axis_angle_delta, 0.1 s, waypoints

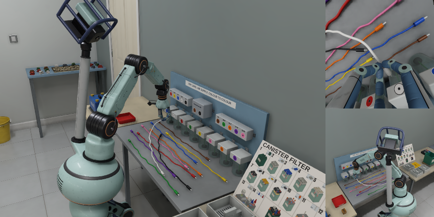R 470 270 98, 4 0 -100, 91 41 4, 0, tips 0 -1 146, 11 8 146, -8 4 142. Base. Camera -397 -1257 871, 46 81 -37, 87 -49 0

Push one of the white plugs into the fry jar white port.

position: 0.4 0.0 -0.1; rotation: -0.14 -0.41 0.90 0.5; gripper: 1.4; thumb: 0.0 1.9 -1.3; index: -2.5 -1.5 -1.8; middle: 1.7 -0.9 -1.2
base: 0.0 0.0 0.0
